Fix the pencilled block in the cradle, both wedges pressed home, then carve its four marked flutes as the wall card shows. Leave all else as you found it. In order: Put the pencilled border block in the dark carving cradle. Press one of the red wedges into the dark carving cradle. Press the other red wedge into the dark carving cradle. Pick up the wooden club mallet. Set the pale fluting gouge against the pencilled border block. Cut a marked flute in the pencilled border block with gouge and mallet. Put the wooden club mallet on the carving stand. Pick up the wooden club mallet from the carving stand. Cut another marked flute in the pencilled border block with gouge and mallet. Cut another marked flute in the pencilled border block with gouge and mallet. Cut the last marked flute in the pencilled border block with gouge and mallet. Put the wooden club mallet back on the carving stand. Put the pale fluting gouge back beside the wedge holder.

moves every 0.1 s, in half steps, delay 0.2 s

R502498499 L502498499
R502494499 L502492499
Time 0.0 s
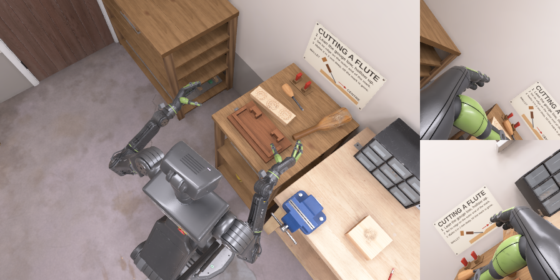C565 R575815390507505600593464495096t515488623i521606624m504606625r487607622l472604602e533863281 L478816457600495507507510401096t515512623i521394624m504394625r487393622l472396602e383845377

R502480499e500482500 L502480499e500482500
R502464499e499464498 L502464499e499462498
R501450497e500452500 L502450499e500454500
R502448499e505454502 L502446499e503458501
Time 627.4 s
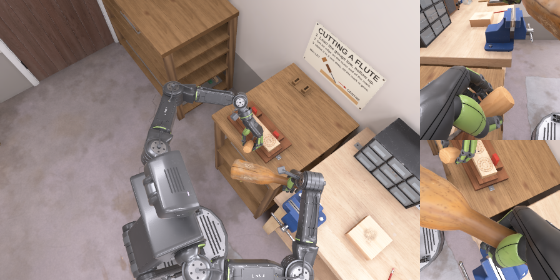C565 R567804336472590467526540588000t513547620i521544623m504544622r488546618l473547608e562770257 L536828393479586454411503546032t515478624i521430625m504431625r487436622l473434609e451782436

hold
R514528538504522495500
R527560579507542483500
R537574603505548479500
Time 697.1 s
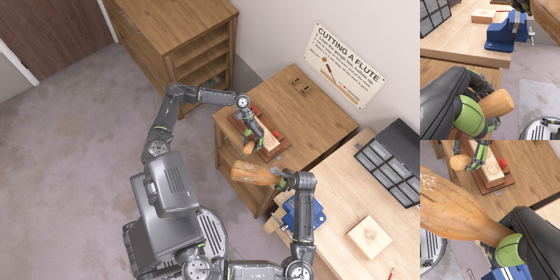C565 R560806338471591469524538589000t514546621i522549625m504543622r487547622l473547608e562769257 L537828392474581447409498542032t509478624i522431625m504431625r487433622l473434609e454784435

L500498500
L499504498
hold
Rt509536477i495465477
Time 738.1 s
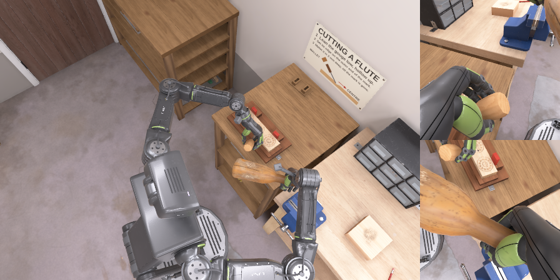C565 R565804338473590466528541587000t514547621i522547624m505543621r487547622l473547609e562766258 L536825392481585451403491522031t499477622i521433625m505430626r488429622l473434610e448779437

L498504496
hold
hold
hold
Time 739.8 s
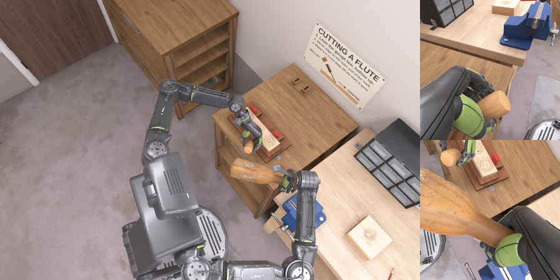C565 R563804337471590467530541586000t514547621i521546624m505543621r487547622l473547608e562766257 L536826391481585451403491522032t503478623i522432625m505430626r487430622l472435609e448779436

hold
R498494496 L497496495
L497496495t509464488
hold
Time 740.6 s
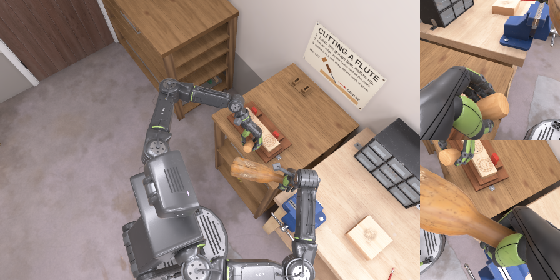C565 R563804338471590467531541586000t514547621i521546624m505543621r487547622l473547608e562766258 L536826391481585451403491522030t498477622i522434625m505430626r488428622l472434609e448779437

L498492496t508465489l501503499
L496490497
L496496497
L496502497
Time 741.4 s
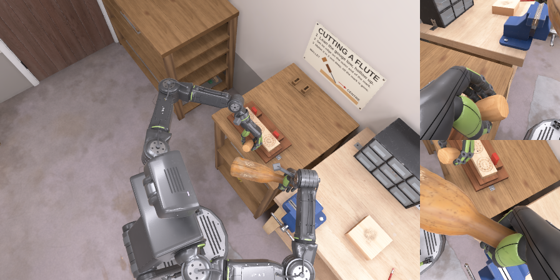C565 R563804338471590467531541586000t514547621i521546624m505543621r487547622l473547608e562766258 L535825391481585451403491522029t495477621i522436624m505431626r488428622l473433609e447778437

hold
L500500500
hold
hold
L497498499
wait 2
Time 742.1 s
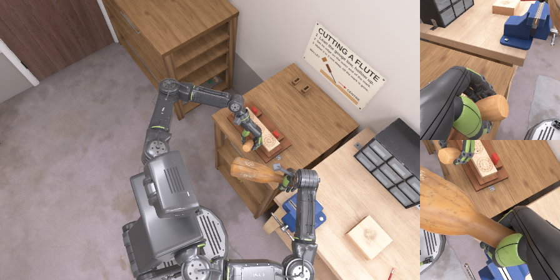C565 R563804338471590467531541586000t514547621i521545624m505543621r487547622l473547608e562766258 L536826391481585451403491522029t495477621i522436624m505431626r488428622l473433609e447779437

L501494497499496503500
L503488496500494504500
L502490495501494506500
L502494495501492506500
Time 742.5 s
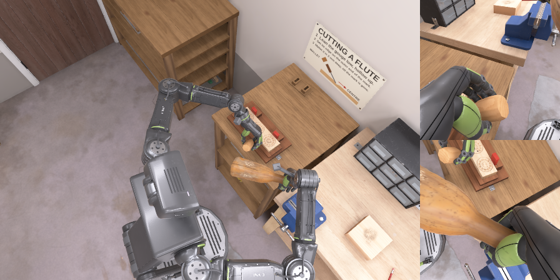C565 R563804338471590467531541586000t514547621i521545624m505543621r487547622l473547608e562766258 L536825392481585451403490520029t494477621i522436624m505431626r488428622l473433609e447778437

L502496495500492504500
L502496495502492504500
L500500496
L500504496
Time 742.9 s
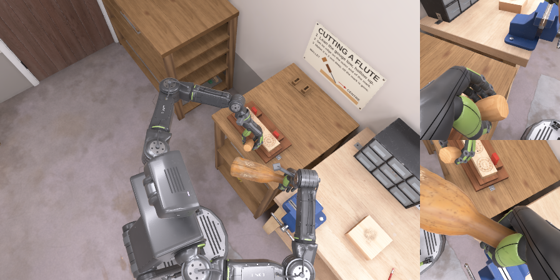C565 R563804338471590467531541586000t514547621i521545624m505543621r487547622l473547608e562766258 L536825391480585450402486515029t494477621i522436624m505431626r488427622l473433609e448778437

hold
hold
hold
R519526544503518494500
R539558590502536483500 L498500496
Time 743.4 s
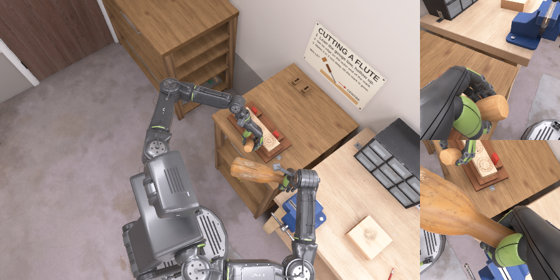C565 R563804338471590467531541586000t514547621i521545624m505543621r487547622l473547608e562766258 L537826391481585451402485513029t494477621i522436624m505431626r488428622l473433609e449778437

R547574613502544478500 L497502499498500501500t510465489m499512495r501506499
R536558592504536482500 L497500499
R491484482505496504500
R448408374504460528500t510536479i496470478e517474393 Lt517466491i499510496l503505499
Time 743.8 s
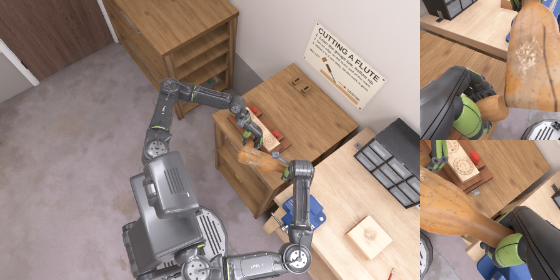C565 R570814353475593472552537577000t514547621i521545623m505543621r487547622l473547608e560768271 L537826391481585451402485513028t493477621i522436624m505431626r488427622l473432609e448778437

R448406365503460526500e513474398 Lt518466492r500507498
R468446428504478516500i495467476 Lt517465491l502504499
R491484484 Ll500502500
Li498512496r500505499
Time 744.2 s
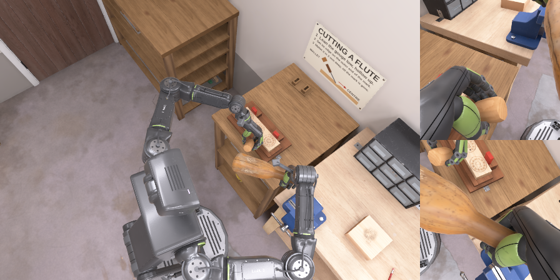C565 R564805339473591468533540585000t514547621i521545624m505543621r487547622l473547608e562766258 L537826390480585451402485513028t491477620i522438624m504432625r489428622l473432609e449777437

hold
hold
hold
hold
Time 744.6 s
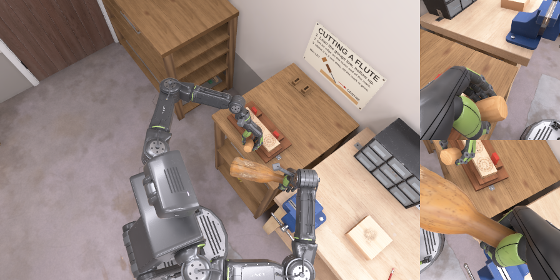C565 R563804338472590466531542586000t514547621i521545624m505543621r487547622l473547608e562766258 L537826391480584450402485513029t493478621i521436624m504432625r488428622l473432609e449778437

Li499513495r500506499l500503500
L497496495
Lt515464489
L498496496
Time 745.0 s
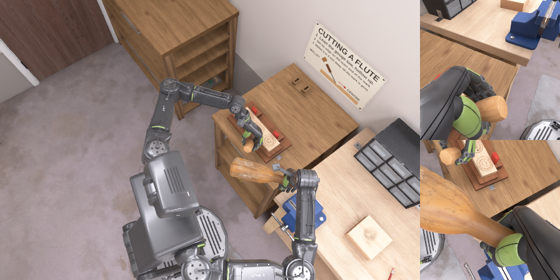C565 R563804337472590467531541586000t514547621i521545624m505543621r487547622l473547608e562766257 L536826390480585450402485513029t493478621i521436624m504432625r488428622l473432609e448778437

hold
hold
L502492495
L503490494
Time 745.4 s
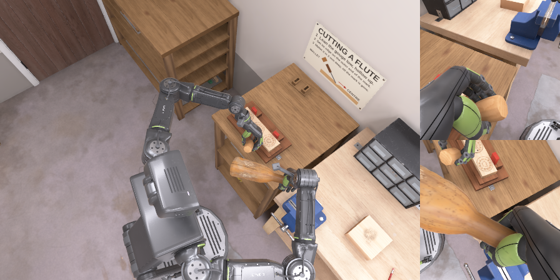C565 R563804338472590466531542586000t514547621i521545624m505543621r487547622l473547608e562766258 L536826390480585450402485513029t493478621i521436624m504432625r488428622l472433609e448778437

L503494494
L502502495
hold
hold
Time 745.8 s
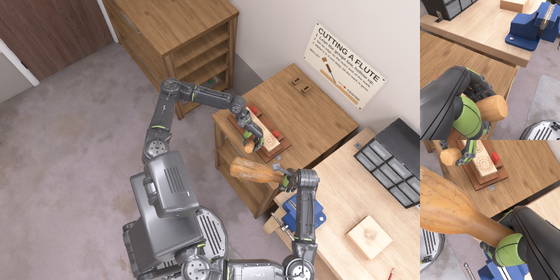C565 R563804337472590467531542586000t514547621i521545624m505543621r487547622l473547608e562766258 L537825390480585450402485513029t493477621i521436624m504432625r488428622l472433609e449778437

hold
hold
hold
L498498501
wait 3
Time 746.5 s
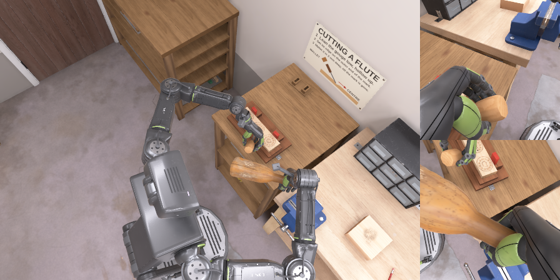C565 R563804337472590466531542586000t514547621i521545624m505543621r487547622l473547608e562766258 L537826390480585450402485513029t493477621i521436624m504432625r488428622l472433609e449778437

L500498496
hold
L500496496
hold
hold
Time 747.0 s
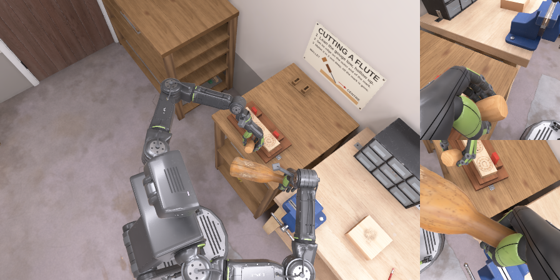C565 R563804337472590466531542586000t514547621i521545624m505543621r487547622l473547608e562766258 L537826390480585450402485513029t493477621i521436624m504432625r488428622l472433609e449778436

hold
R531534545507512492500 L498498496
R562570594510524481500
R564582615509534479500 L499500498
R541558594508532485500 L499500498
R489480476504492507500
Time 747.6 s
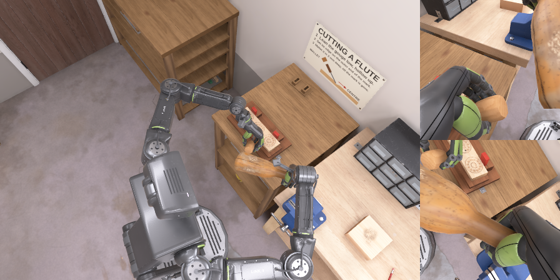C565 R569811347476593471541537584000t514547621i521545624m505543621r487547622l473547608e561768265 L537826389480585450402485513029t493477621i521436624m504432625r488428622l472433609e450778436

R450410366503458526500i496470478e517474389 Lt520464491i499511496m501511495r500507498
R457414366501462522500i495468477e510474401 Le507494501
R477456435502482512500 Li499513496l499503500
R494486489
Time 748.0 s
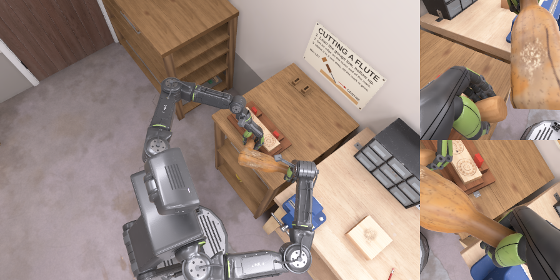C565 R570811346477592470535537586000t514547621i521545624m505543621r487547622l473548608e562768262 L538826390480585450402485513029t492478620i521436624m504432625r488428622l473432609e450778437

Ri495467476
Li499515495m500511496r501505499l500499500
R497494499
R496494493503500505500 Lt513463489
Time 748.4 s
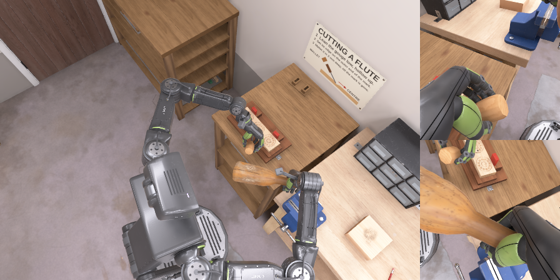C565 R567806337476592468526538589000t514547621i521545624m505543622r487547622l473547608e562767257 L537826389480585450402485513030t496478621i521435624m505432625r488429622l472434609e450777437

Ll500502500
hold
L498496496
R498494501 L498496496
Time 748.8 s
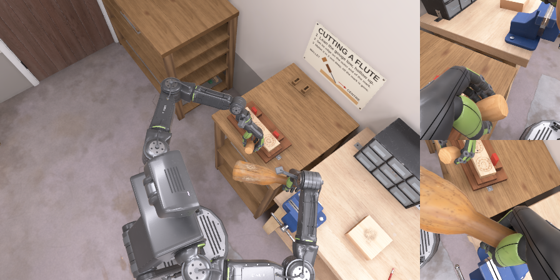C565 R567806337476591467526538589000t514547621i521545624m505543622r487547622l473547608e562767257 L537826389480585450402485513030t495478621i520435624m505432625r488429622l472433609e450777437

Lt512463489l501500500
hold
hold
L496490500498500496500t513464489i500515495l500503499
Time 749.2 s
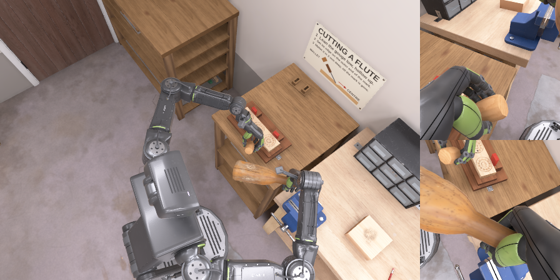C565 R567806338476591467526539588000t514547621i521545624m505543622r487547622l473547608e562767257 L537826389480584450402485513030t495478621i520435624m505432625r488429622l472434610e450777437

L494484506494502494500
L493486508493502492500
L494492506493502492500
L496498500495500496500
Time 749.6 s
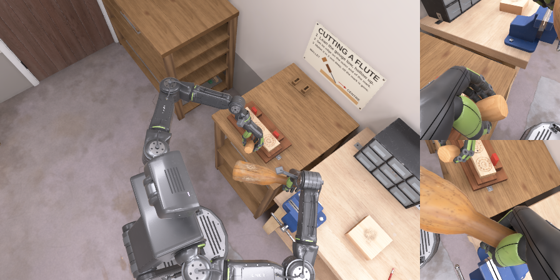C565 R567806338476591467526538589000t514547621i521545624m505543622r487547622l473547608e562767257 L537825390482584449402487514029t494478621i521435624m505432625r488429622l472434609e448777437

L497502499497500499500
L498504496
hold
hold
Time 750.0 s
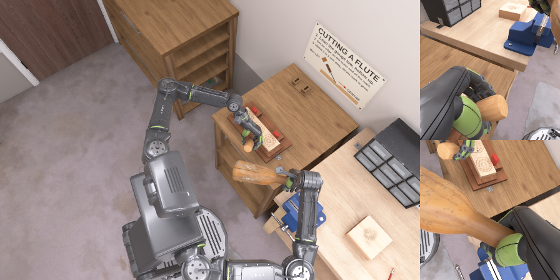C565 R567806338476591467526539589000t514547621i521545624m505543622r487547622l473547608e562767257 L536824391484582446402491515029t494478621i521435624m505432625r488429622l472434609e446778437

hold
Lt512464489l501502500
L499496498
L498498501
L498498501
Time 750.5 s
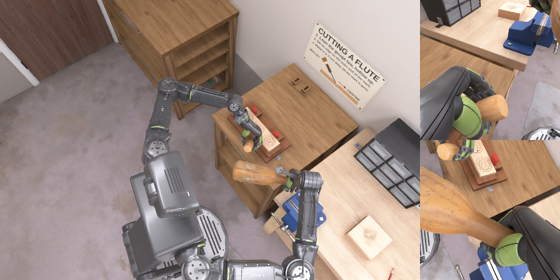C565 R567806338476591467526539589000t514547621i521545624m505543622r487547622l473547608e562767257 L536825391484582445402491515029t494478621i521435624m505432625r488429622l472434609e446778437

hold
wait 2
L499496494
hold
hold
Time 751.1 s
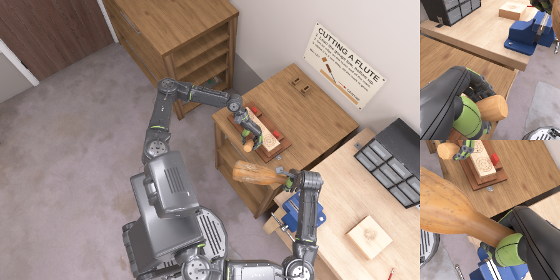C565 R567806338476591467526539589000t514547621i521545624m505543622r487547622l473547608e562767257 L536825391484582446402491515029t494478621i521436624m505432625r488429622l473434609e446778437

hold
R511520542502524495500 L498498496
R523548585501546486500 L498500496
R533564612501552481500
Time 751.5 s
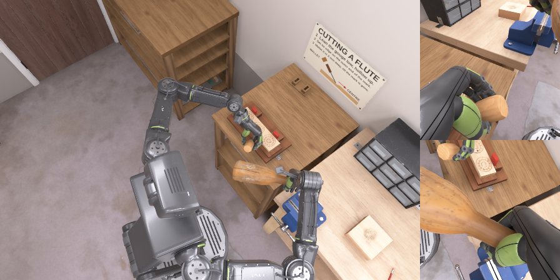C565 R567806338476591467526539589000t514547621i521545623m505543622r487547622l473547608e562767257 L536825391484582446402491515029t494478621i521436624m505432625r488429622l472434609e446778437

R530552593503540485500 L497500499
R488482482504496507500
R450410373503460526500t510536478i496471479 L497494481t527463490i499511496m499509497r500507498l501503500
R454410368501462522500i495469477 Li499512496
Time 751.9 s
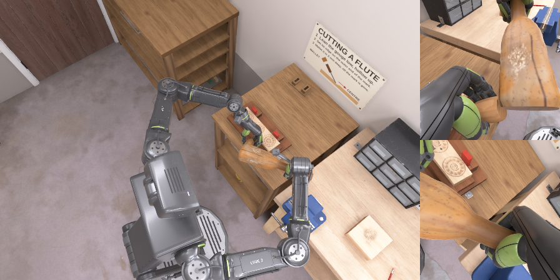C565 R573818357479594473553535577000t514546621i521543623m505542621r487547622l472549609e560769274 L536826393485583446401491515027t489477619i521438624m505433625r488428622l472431609e446778437

R476454434503480514500e503486460 Lt522462489i499514495r499506498l500502500
R493488488 Lt514462488i499519493m500511496r500503499l500502500
Lt509462487i499521493r500502500
R498496505 Lt508462487l500501500
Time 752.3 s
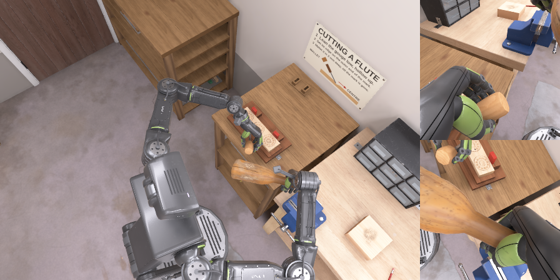C565 R565805336475591468530539587000t514547621i521545623m505543621r487547622l473547608e562767257 L536825389484583446402491515032t502478623i521432625m504431626r488431621l473434609e446778437

Lt508463488i498520493l500499500
hold
Lt507464488r501504499
L500494496
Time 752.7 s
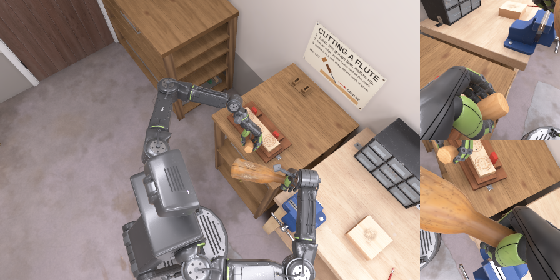C565 R565805338474591467530540587000t514547621i521545623m505543621r487547622l473547608e562766257 L536826391484582445402491515031t498478622i522433625m504431626r488429622l473435609e446778437

L500494496t507464489l500501500
hold
hold
hold
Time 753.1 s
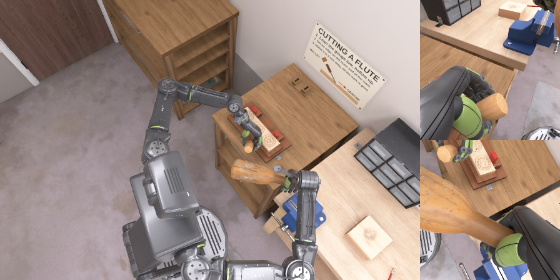C565 R565805337474591467530540587000t514547621i521545623m505543621r487547622l473547608e562766257 L536825390484582445402491515031t496478621i521433625m504431626r488429622l473435609e446778437

L499490494t508464488i500518494m501511496l499499500
L498480492501502497500
L496464488503504496500
L496456484504506495500i498515495l500501500
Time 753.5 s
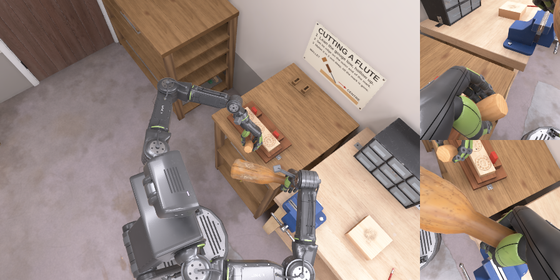C565 R565805337474591467530540587000t514547621i521545623m505543621r487547622l473547608e562766257 L536825390484582445402491515030t494478621i521434624m504431626r488429622l473435609e446778437

L506458477508510493500
L516472471510514490500t513467491l501503499
L532492462516520487500
L543510458518524483500
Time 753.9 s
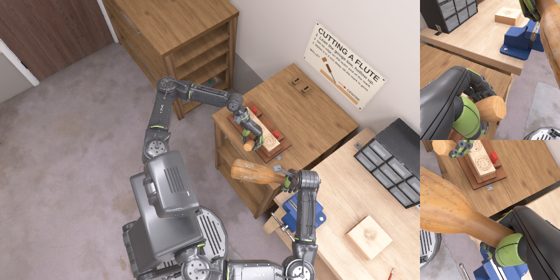C565 R565805337474591467530540587000t514547621i521545623m505543621r487547622l473547608e562766257 L536817387485584448402493518027t489476619i521437624m505431625r489426622l472433610e447776437

L551522456520526482500
L552528458520526482500
L553528455521528480500
L553530455523528479500e570514474
